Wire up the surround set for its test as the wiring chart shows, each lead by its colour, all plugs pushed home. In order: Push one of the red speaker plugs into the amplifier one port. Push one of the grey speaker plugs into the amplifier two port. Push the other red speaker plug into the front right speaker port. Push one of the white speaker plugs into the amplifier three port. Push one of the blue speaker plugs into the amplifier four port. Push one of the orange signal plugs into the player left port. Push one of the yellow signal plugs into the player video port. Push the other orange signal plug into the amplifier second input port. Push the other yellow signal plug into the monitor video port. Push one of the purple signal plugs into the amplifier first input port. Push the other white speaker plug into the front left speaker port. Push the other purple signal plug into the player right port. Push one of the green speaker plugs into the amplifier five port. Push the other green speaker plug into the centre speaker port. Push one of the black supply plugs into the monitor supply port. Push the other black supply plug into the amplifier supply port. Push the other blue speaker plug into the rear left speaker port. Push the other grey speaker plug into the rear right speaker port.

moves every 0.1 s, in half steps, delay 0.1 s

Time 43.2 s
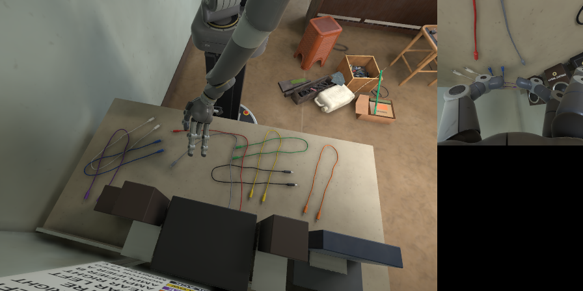C564 R466689355448580470531485406022t500476658i530625657m500522660r470625657e534541365

R456542555502530499500
R468536540502522499500
R482524524502514499500
R493512513
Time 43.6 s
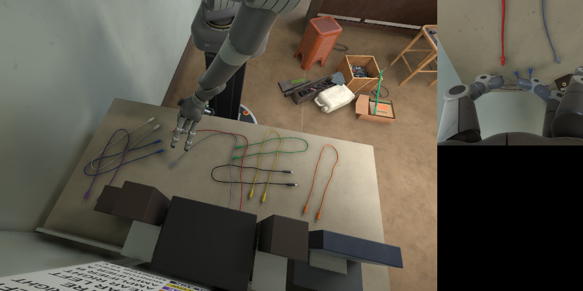C564 R455698369443581485507487401022t500476658i530625657m500522660r470625657e527551356

R497504505500502500500
hold
hold
hold
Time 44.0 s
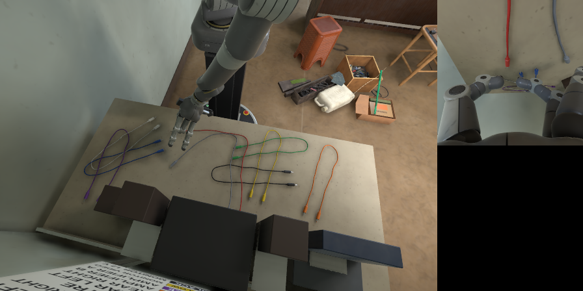C564 R454700370443581487504487401022t500476658i530625657m500522660r470625657e525553355

R498508500
R494520501
R488538499
R486550497
